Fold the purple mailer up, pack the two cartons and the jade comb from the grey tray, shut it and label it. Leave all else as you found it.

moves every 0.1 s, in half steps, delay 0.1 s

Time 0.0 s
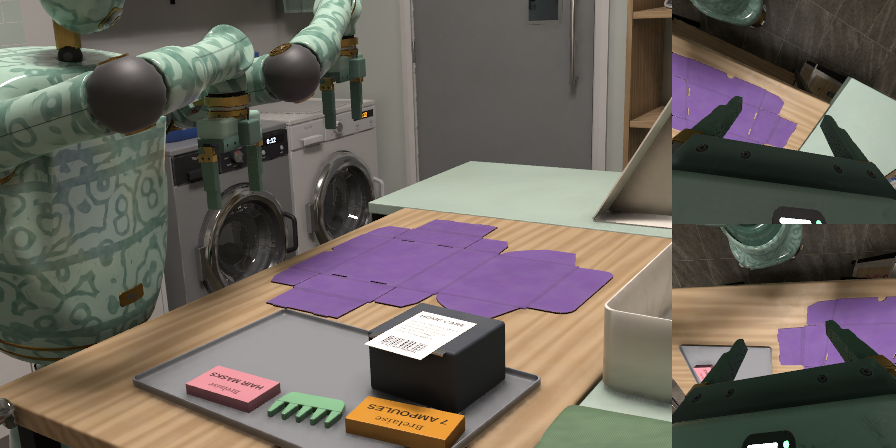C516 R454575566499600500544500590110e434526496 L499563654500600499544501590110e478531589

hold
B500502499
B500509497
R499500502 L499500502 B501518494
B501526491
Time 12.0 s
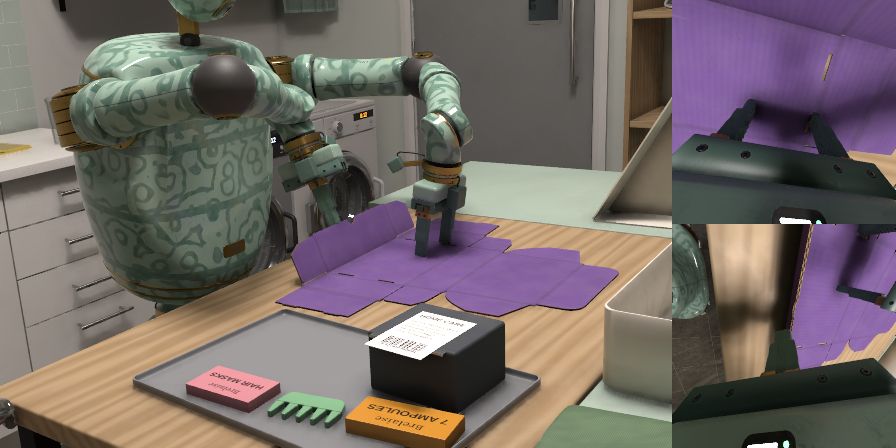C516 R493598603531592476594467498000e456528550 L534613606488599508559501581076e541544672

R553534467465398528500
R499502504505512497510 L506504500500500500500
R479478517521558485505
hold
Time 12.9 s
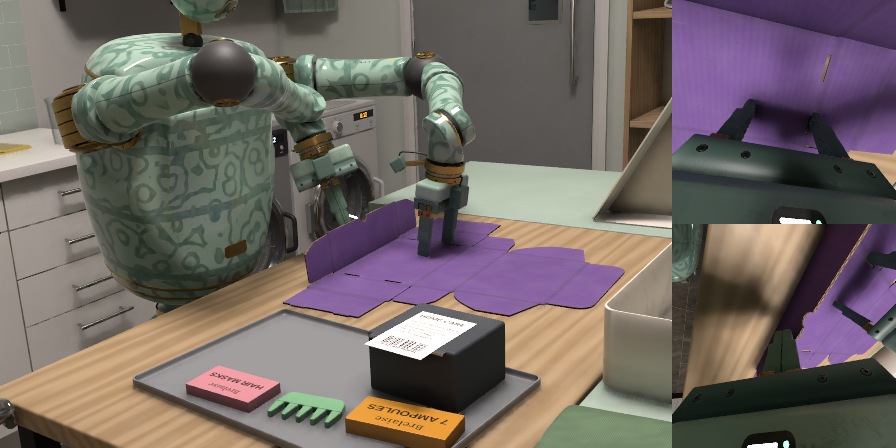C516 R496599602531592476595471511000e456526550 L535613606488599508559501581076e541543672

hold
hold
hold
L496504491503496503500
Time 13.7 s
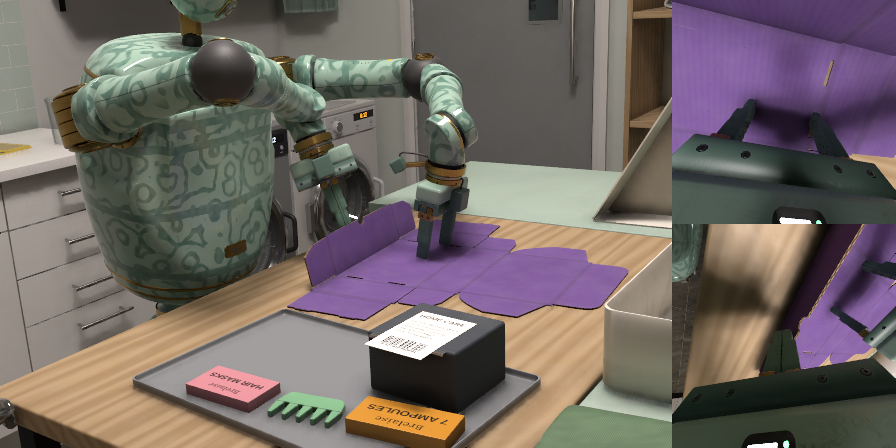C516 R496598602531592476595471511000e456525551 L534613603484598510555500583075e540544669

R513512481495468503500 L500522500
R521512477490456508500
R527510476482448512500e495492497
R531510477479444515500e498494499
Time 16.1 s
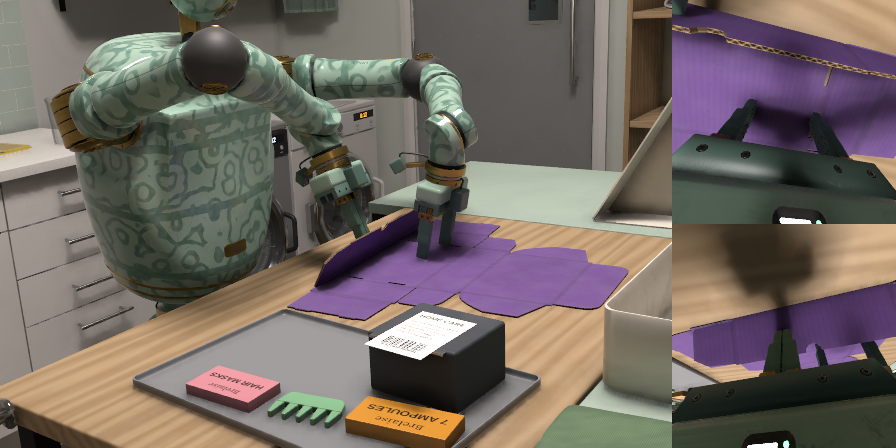C516 R500601595533592479553500585000e451519547 L534613603485598509555501583075e540544669

R426524453508502515500
R434524437507502512500
R439522427507502512500
R451518422507502512500
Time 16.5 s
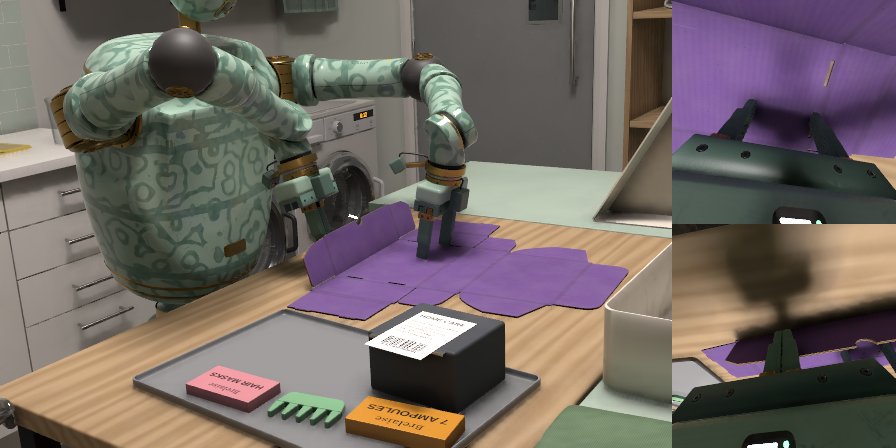C516 R485606584525596485553500585000e438521533 L534613603485598509555501583075e540544669

R492510423507500512500
R536502429508500515500
R561496450511502520500
R567496475513502522500
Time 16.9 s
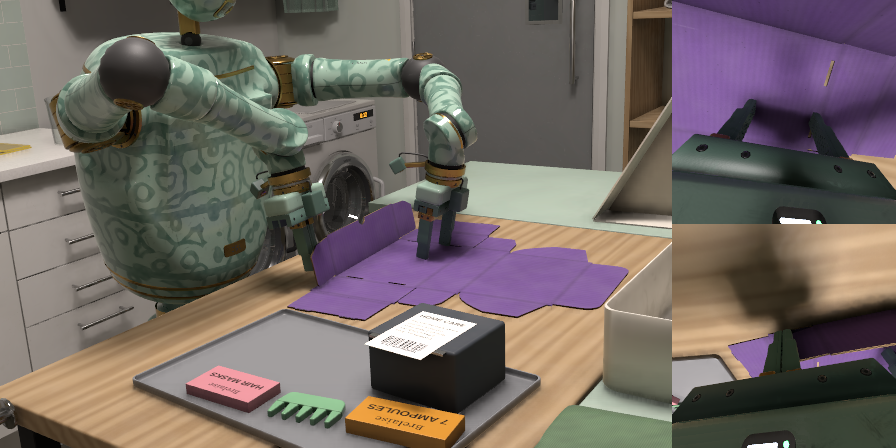C516 R485607568514599491554500584000e431523528 L534613603485598509555501583075e540544669

R568498502511500520500
R502502499500500500500 L502502499500500500500
hold
hold
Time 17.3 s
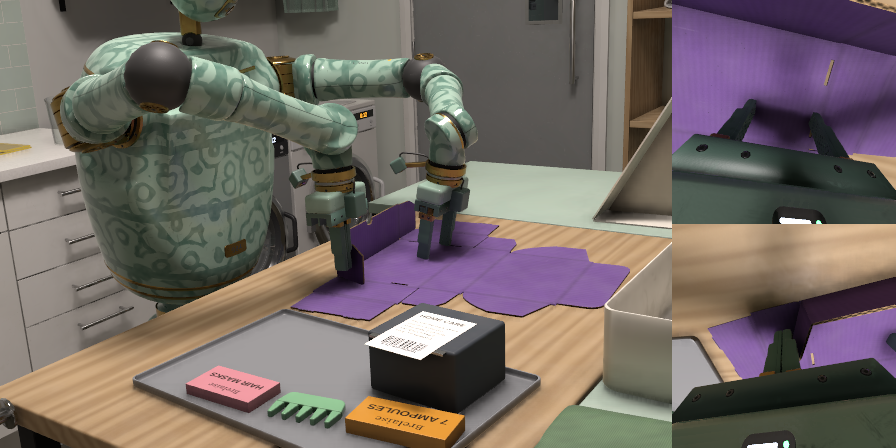C516 R491607567506600495554500584000e434523530 L535613602485598509555501584076e540544669

hold
hold
hold
hold
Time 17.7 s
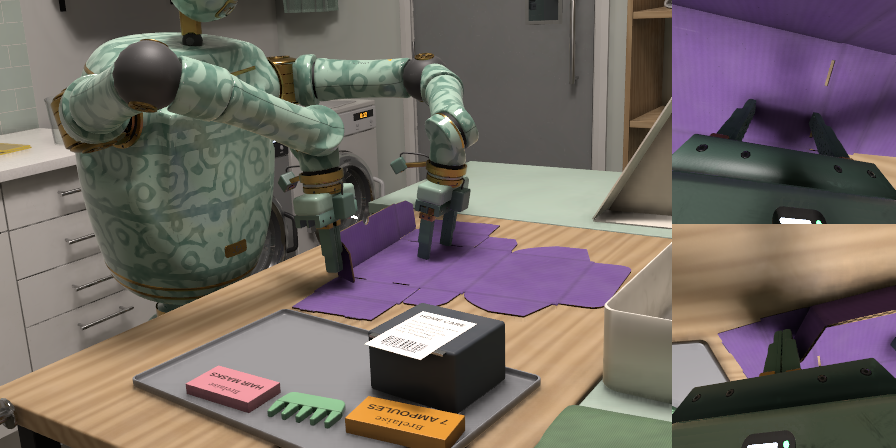C516 R491607567507600495554500584000e434523530 L535613602485598509555501583076e540544669

hold
L499506502
R506500502501500502500 L499510502
R533502507506498510500 L499514502
R561504519511496513500 L499518502
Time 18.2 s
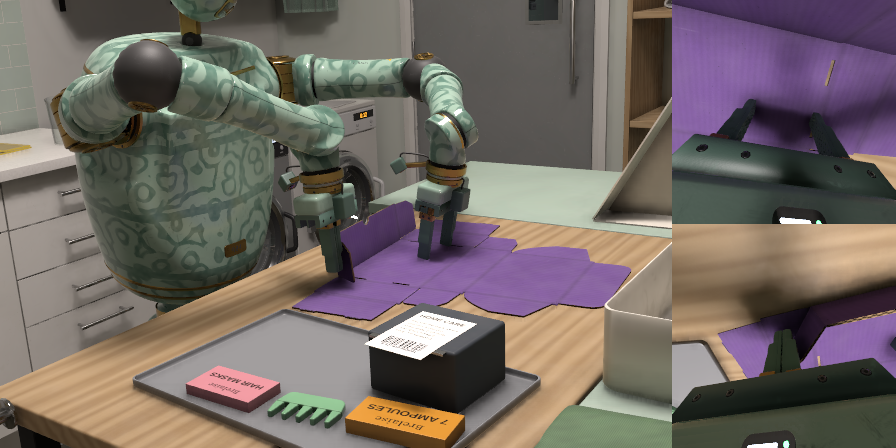C516 R492607567506600496554500584000e437524531 L535613602485599509555501583076e540544669

R565510543515498504500
R549514565519500493500
R518516577523500485500
R494514577523500483500
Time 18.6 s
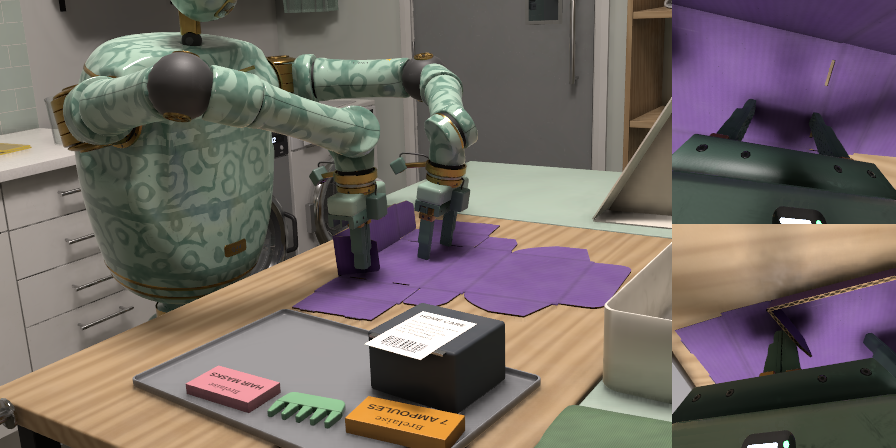C516 R504609578505600509552490585000e444531535 L535613602485599509555501583076e540544669

R489508549515500490500
hold
hold
R502502501502500501500
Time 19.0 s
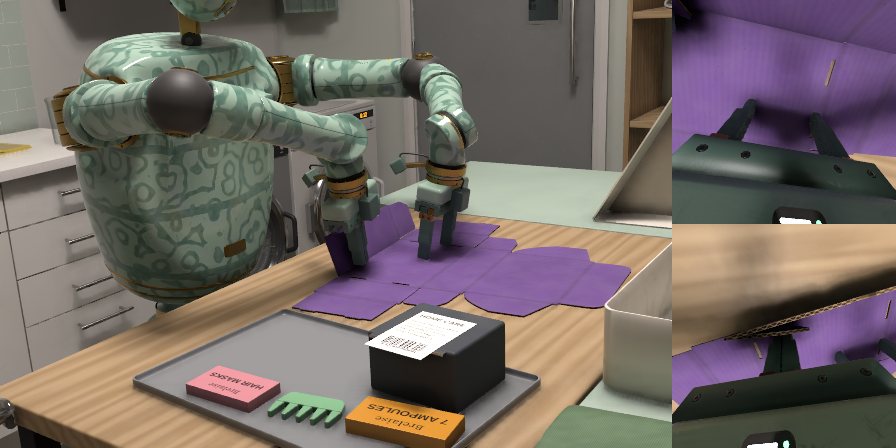C516 R502610586511598517552480583000e443533534 L535613602485599509555501583076e540544669

hold
R501500498
R501500498
hold
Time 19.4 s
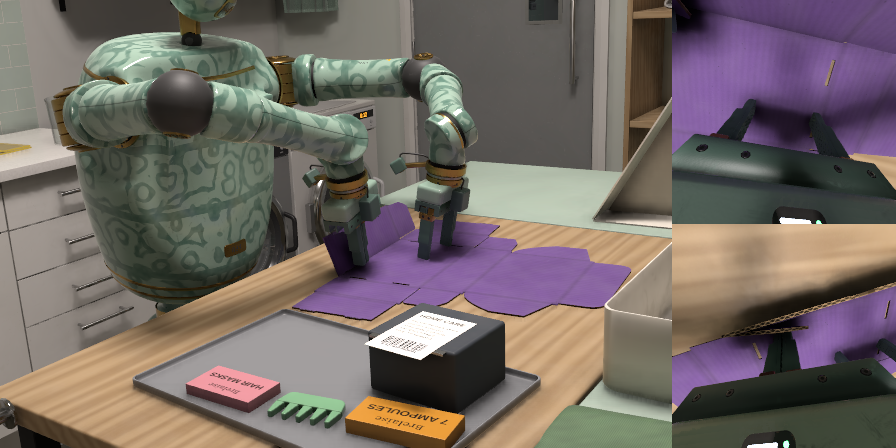C516 R502610586511598518552479583000e443534534 L535613602485599509555501583076e540544669

hold
hold
R502502499
R502504499
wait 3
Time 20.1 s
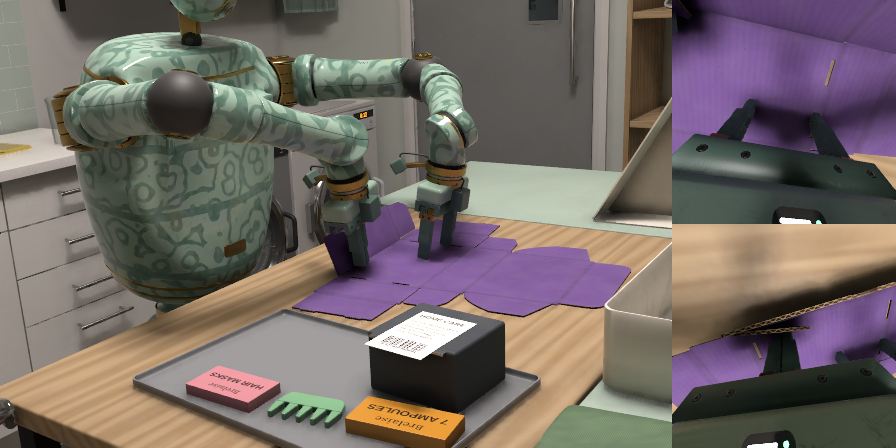C516 R502611586511598518552479583000e443534534 L535613602485599509555501583076e540544669

R510496480495500503500
R516492457488500507500
R515490436480500513500
R513488423477502515500
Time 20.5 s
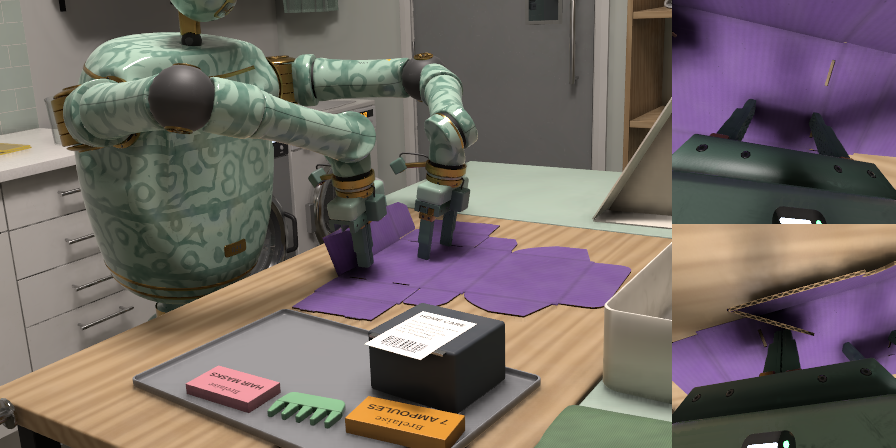C516 R505609578505599509552489584000e445531536 L535613602485599509555501583076e540544669

R518492420482506512500
R520496425490514508500
R497498427495526503500
R467502425498532499500
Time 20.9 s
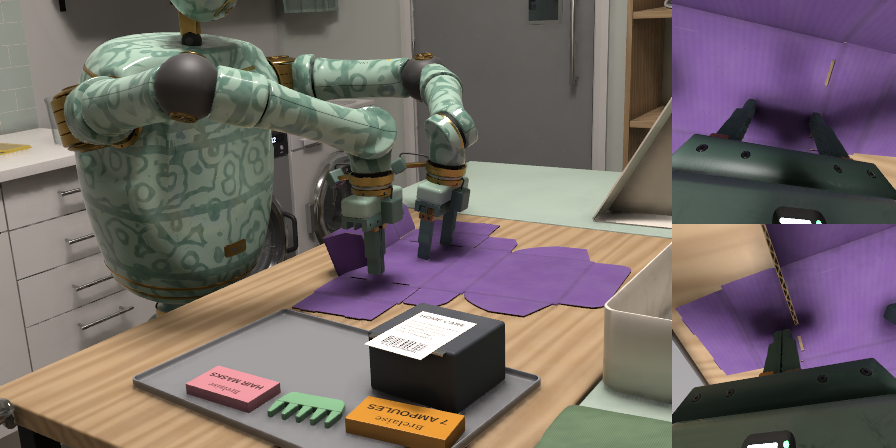C516 R507608561500600501562500578000e444529535 L535613602485599509555501583076e540544669

R451502420498524499500
R449502414499514502500
R447504413
R447506413500502500500
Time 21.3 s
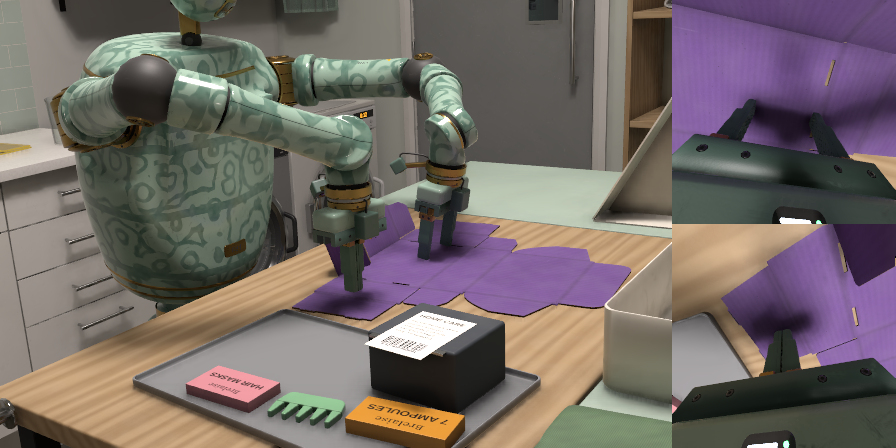C516 R495609542500600501571500570000e430528526 L535613602485599509555501583076e540544669

R459514431
R471524453
R485524477
R498518493
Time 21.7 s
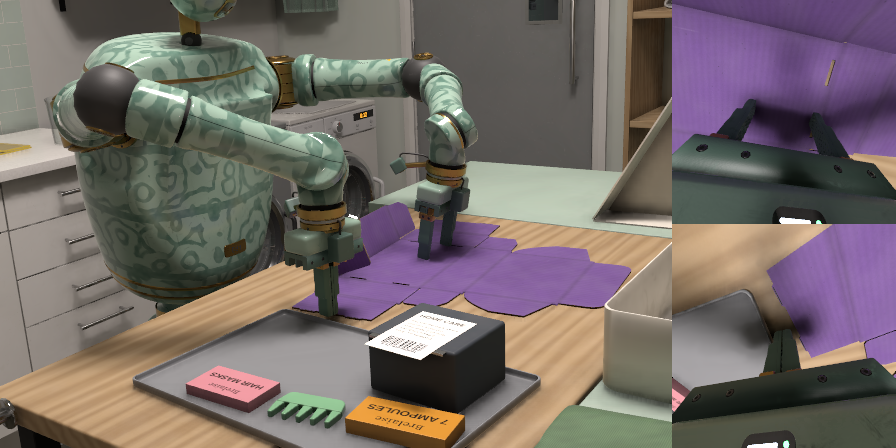C516 R488612531500600501572499570000e423530522 L535613602485599509555501583076e540544669

R502516499
R502514501
R500510500
hold
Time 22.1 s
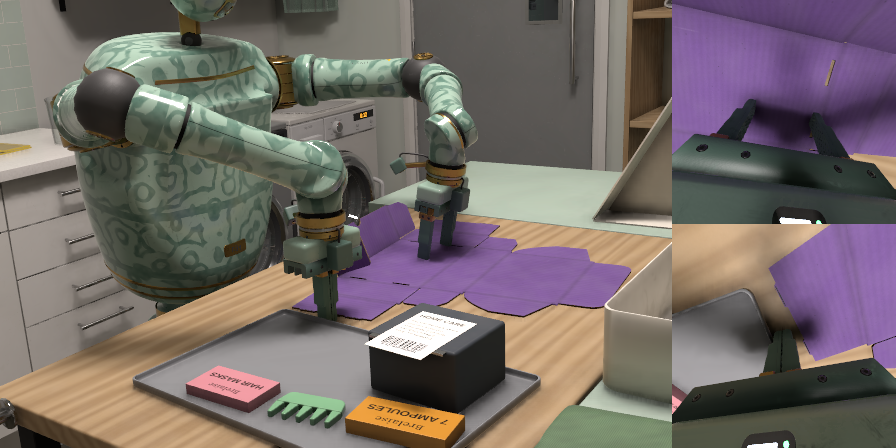C516 R488614531500600500572500570000e422531522 L535613602486599509555501583076e540544669

hold
R511508513
R518504526499498502500
R517504523
R509504511
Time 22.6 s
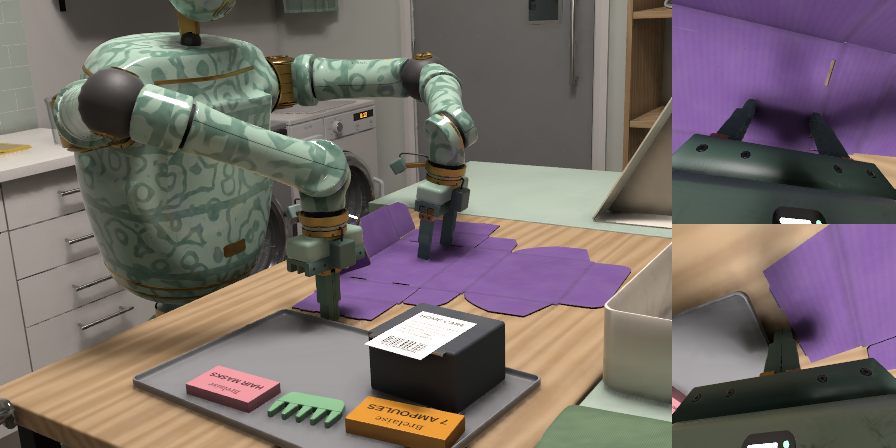C516 R490614534499600499571501570000e425531523 L535613602485599509555501583076e540544669

R506498508
R506492508503500497500
R508484508506500493500
R509480511509500488500
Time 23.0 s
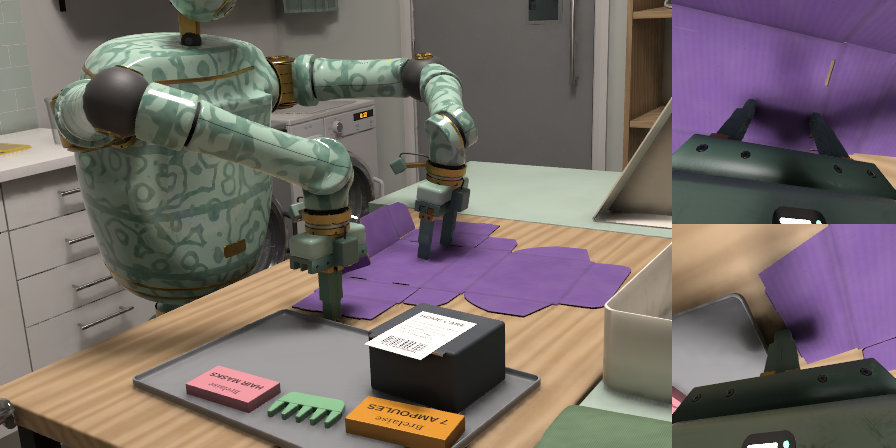C516 R490613534500600499571501570000e425531523 L535613602485599509555501583076e540544669

R511478513515500481500
R512476516519498474500
R515474521523496469500
R518474526525496468500
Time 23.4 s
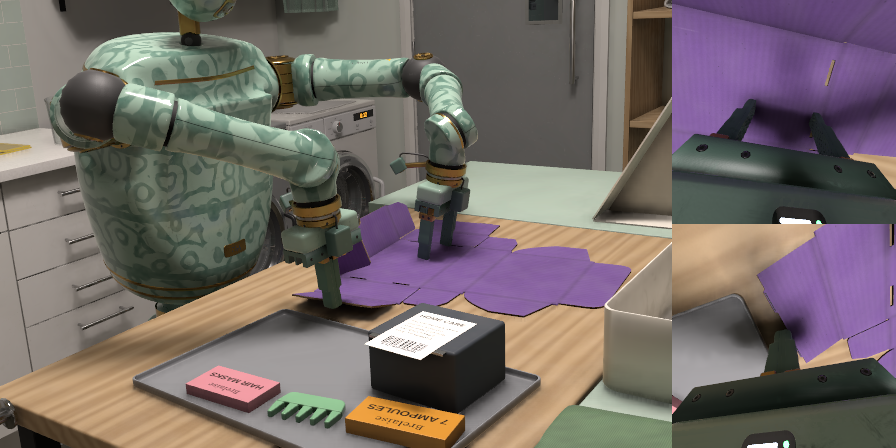C516 R491609535512599508570486570000e417531520 L535613602485599509555501583076e540544669

R520476532527496470500
R523482537524496471500
R525486538513498483500
R525486536
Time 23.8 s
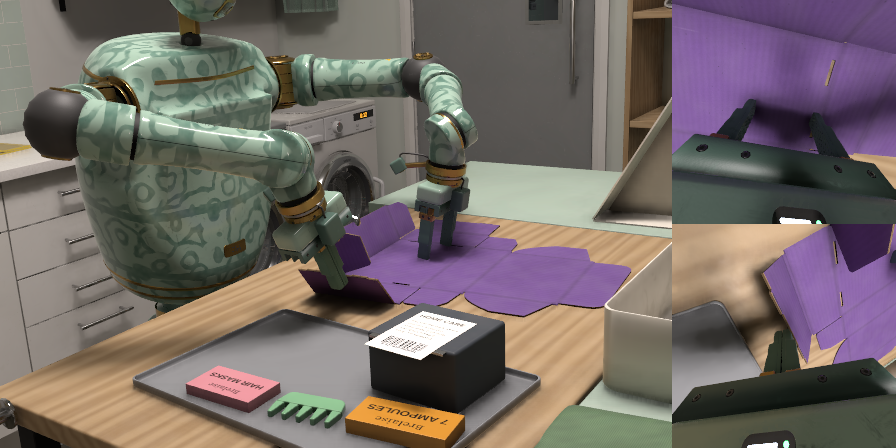C516 R495603541534590527561457566000e407537517 L535613602485599509555501583076e540544669

R526492540502498499500
R528500543
R529506545e535494509
R528512543
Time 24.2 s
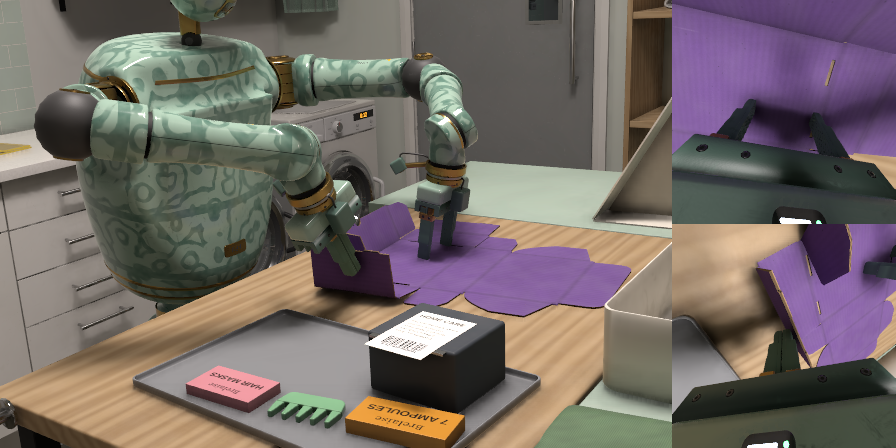C516 R499601549535590528560456567000e411536518 L535613602486599509555501583076e540544669

R525518538
R519520530
R515516521
R508510510
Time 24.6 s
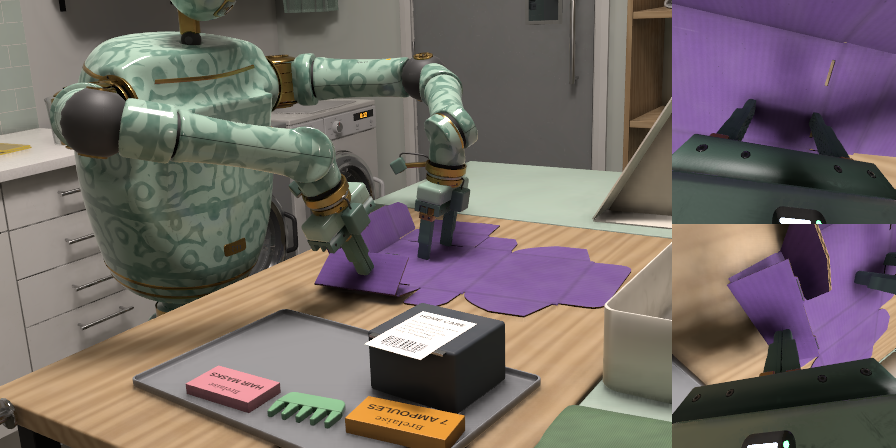C516 R504604557535589528560456567000e419537520 L535613602485599509555501583076e540544669

R494494490
R483480471
R476478458
R475488454499502502500
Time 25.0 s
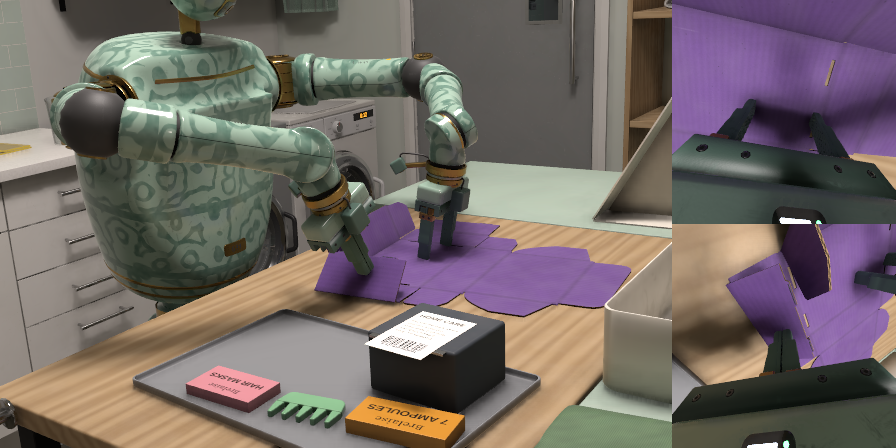C516 R502602554535589528560456567000e414536519 L535613602485599509555501583076e540544669

R479516463491502512500
R488542476484504521500
R495548488484504521500
R499544496490502514500
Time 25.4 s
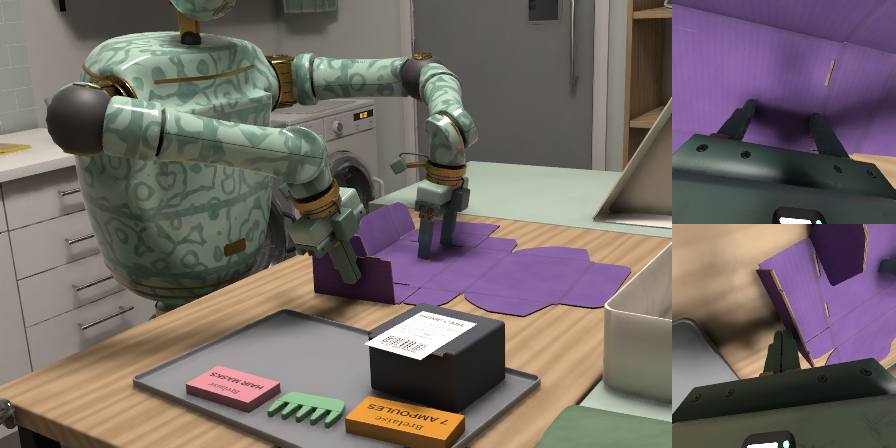C516 R498607547526594521565467568000e417535519 L535613602485599509555501583076e540544669

R502532501494500507500
R505520505497500503500
R508510510
R509504513
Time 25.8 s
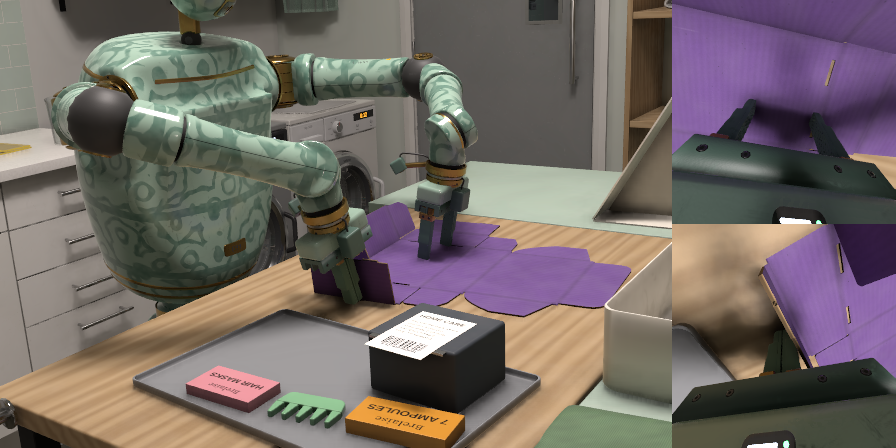C516 R498613547522596517567473569000e420536520 L535613602485599509555501583076e540544669

R508496508503500495500
R506488508506498491500
R506480508509498488500
R509476511512498485500
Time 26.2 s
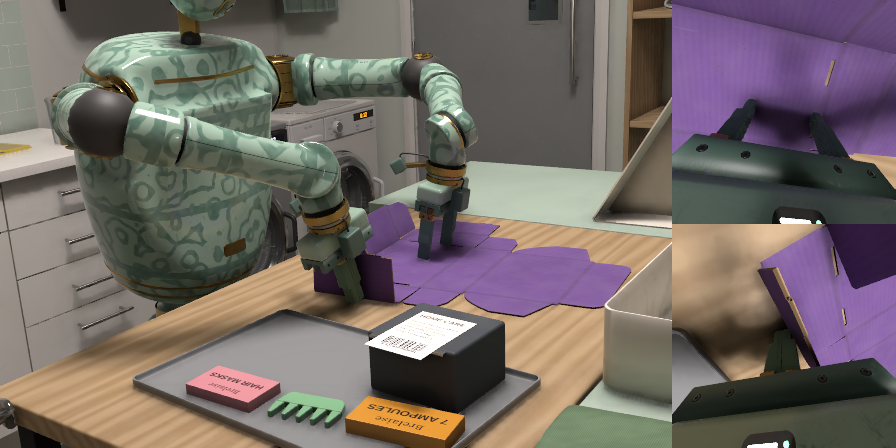C516 R499611549525595519566469568000e418537520 L535613602485599509555501583076e540544669

R510474515515496481500
R514472518517496482500
R515474523519496482500
R518476526521496485500
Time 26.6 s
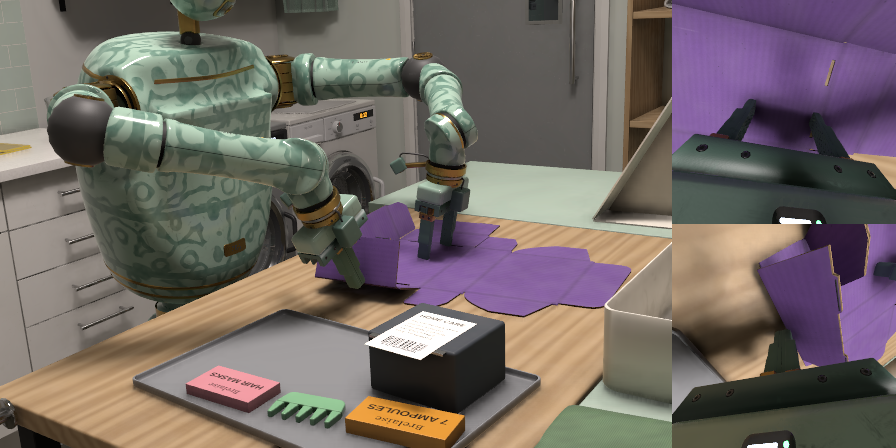C516 R500605551536588530560454565000e412540518 L535613602485599509555501583076e540544669

R516484525520496489500
R515490523515496490500
R510498515510498494500
R508504510
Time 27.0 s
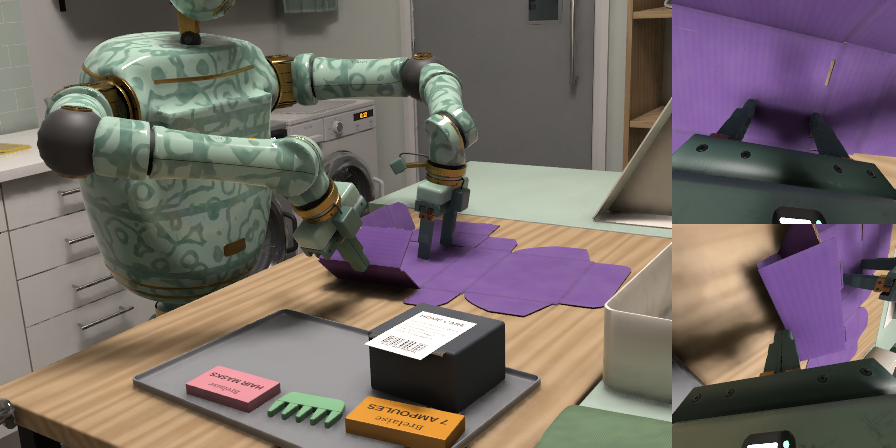C516 R503600554542581541554441560000e410543517 L535613602486599509555501583076e540544669

R506508508
hold
R503512503497500503500
R493526479481502518500
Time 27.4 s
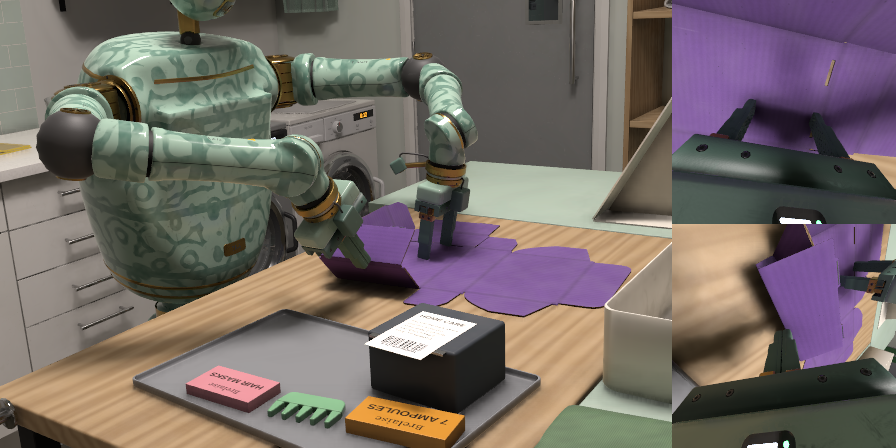C516 R503600554542580542554441560000e411542517 L535613602486599509555501583076e540544669

R489536456462506533500e548450515
R509532444456508542500e585442531
R533522439456508546500
R559512441464506542500
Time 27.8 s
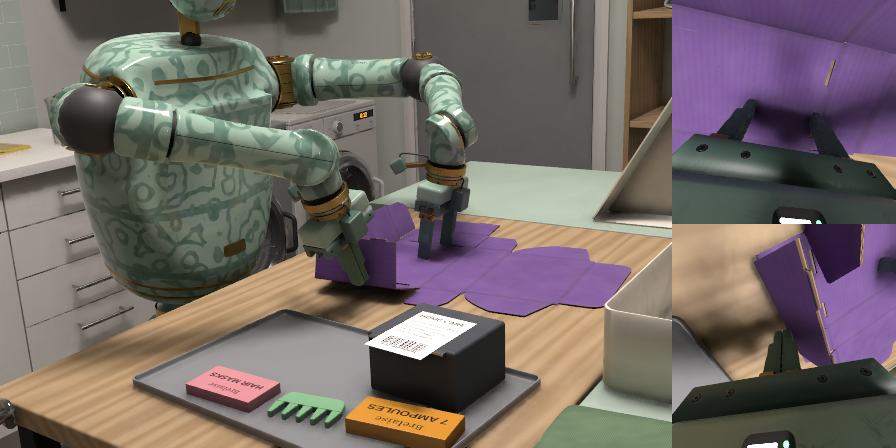C516 R502606547525595521565468569000e421535521 L535613602486599508555501584076e540544669

R577508453473502532500
R568518477485500519500
R547528496492500508500
R523526500
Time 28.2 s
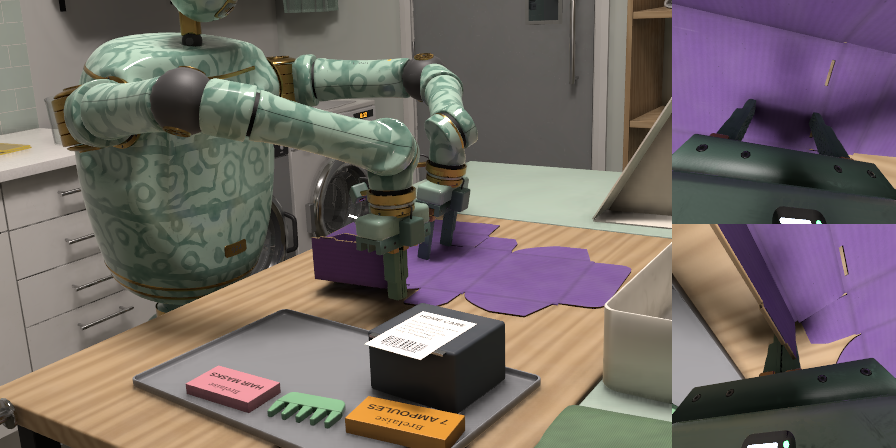C516 R517610538500600502571499570000e449536538 L535613602485599509555501584076e540544669

R509520498
R502516499
R502514499
R502510499
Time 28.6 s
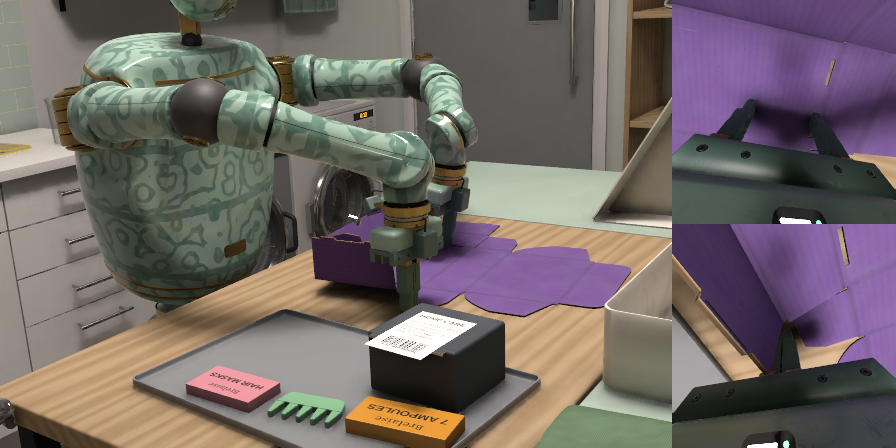C516 R518614538500600500571500570000e450538539 L535613602485599509555501584076e540544669

hold
hold
R509508511
R515506521
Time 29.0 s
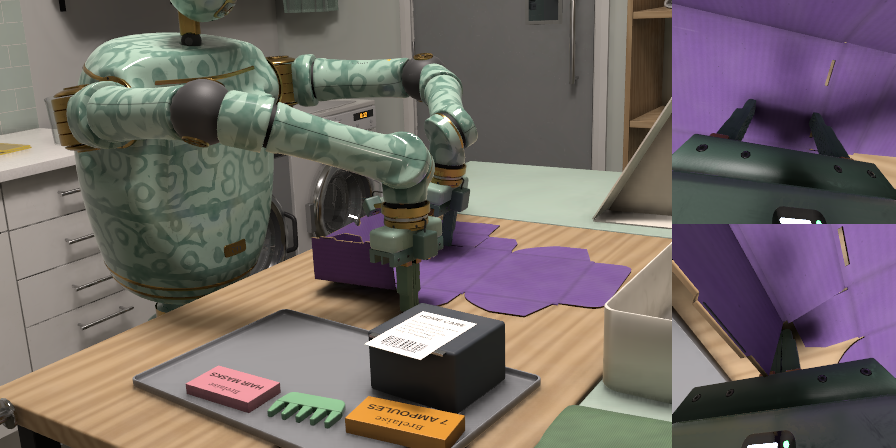C516 R519614538500600500571500570000e450538540 L535613602486599509555501584076e540544669

R513506520
R509504511
R506500508
R506494508
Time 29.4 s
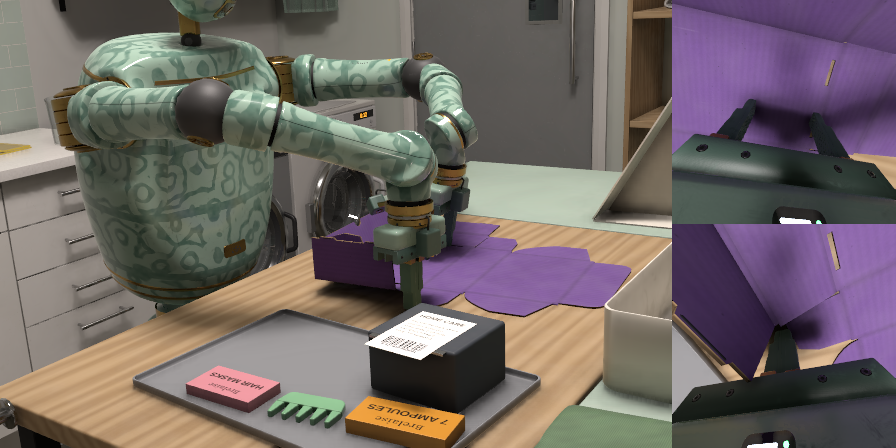C516 R520614540499600499571501570000e451538541 L535613602486599509555501584076e540544669

R508486510507500496500
R508480510512500493500
R509478513520500489500
R510478515527500485500
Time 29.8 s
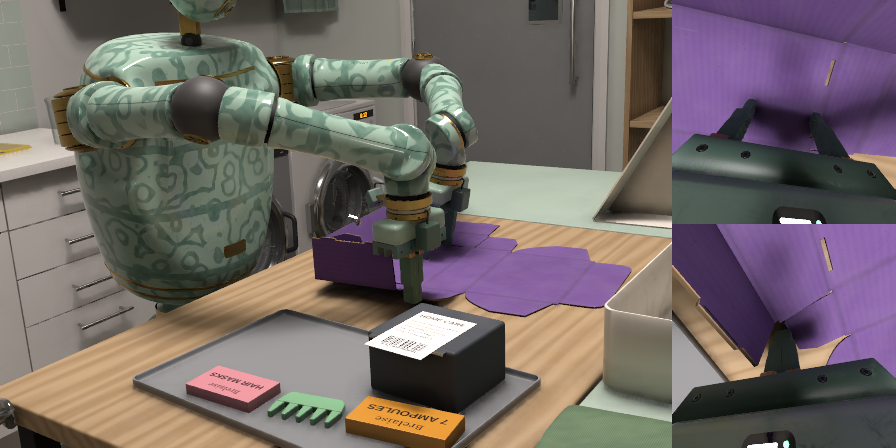C516 R520611540503600505571495570000e450537540 L535613602485599509555501584076e540544669

R513476520530500481500
R518476526532500480500
R523478531534498480500
R525482536529498483500
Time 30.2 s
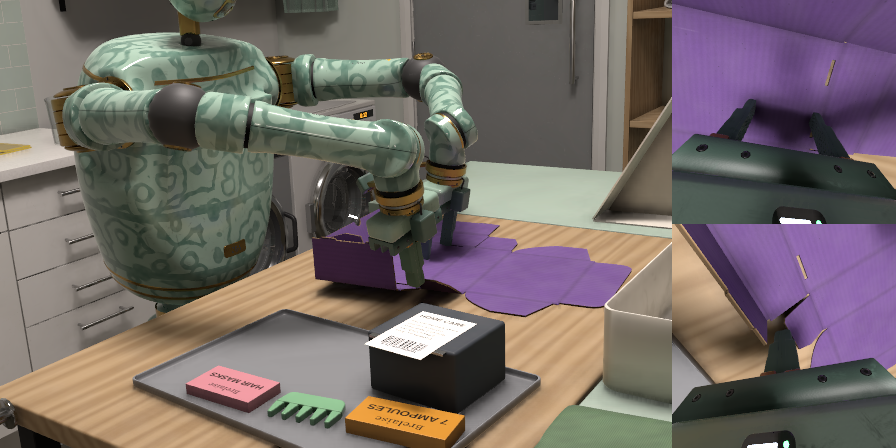C516 R523604544517594529568467566000e443539533 L535613602486599509555501584076e540544669

R524486533517500490500
R524486533
R527492536501496496500
R529500539497490495500
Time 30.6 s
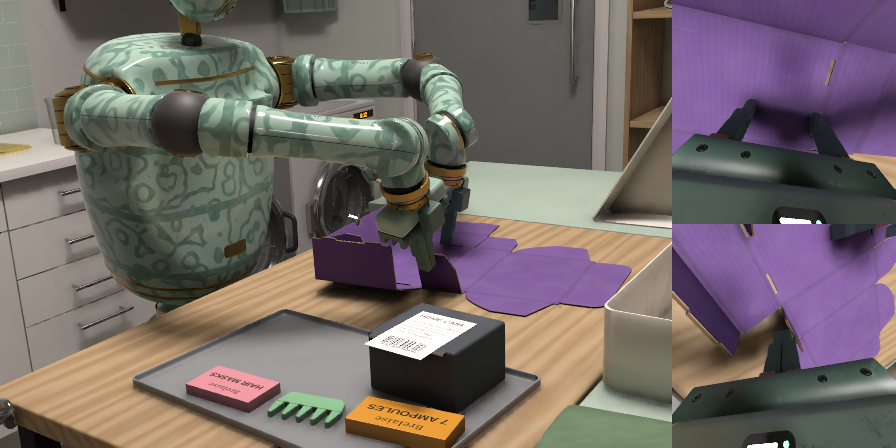C516 R528601552522591536565459564000e445541535 L535613602485599509555501584076e540544669

R529508539490484499500
R527514538483480502500
R523520537481480503500
R520526532481482503500
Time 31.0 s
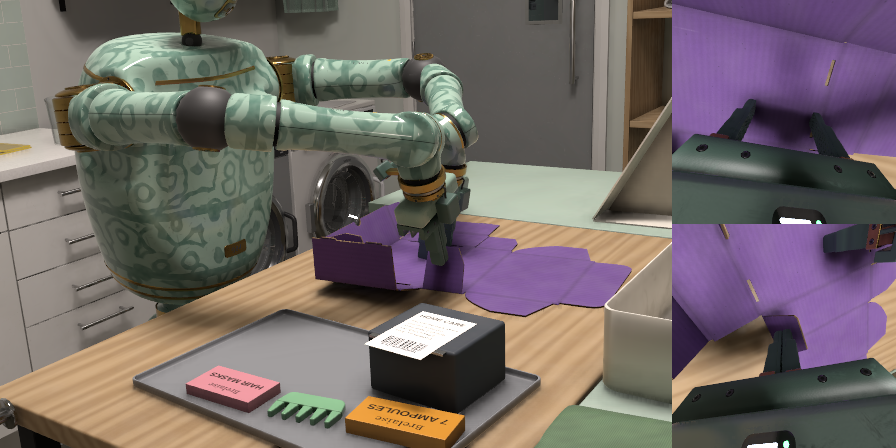C516 R534604561517594529555467576000e453540543 L535613602485599509555501584076e540544669

R518530526484488504500
R514530518486492505500
R509526511490496506500
R505522505493498504500
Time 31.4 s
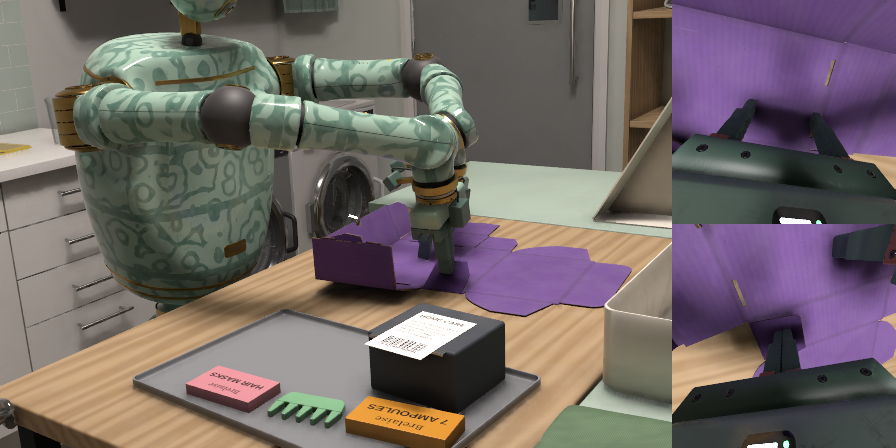C516 R536610565511597519551478583000e460543551 L535613602485599509555501584076e540544669

R502516501
R501510498
R501506496
hold
R501506498
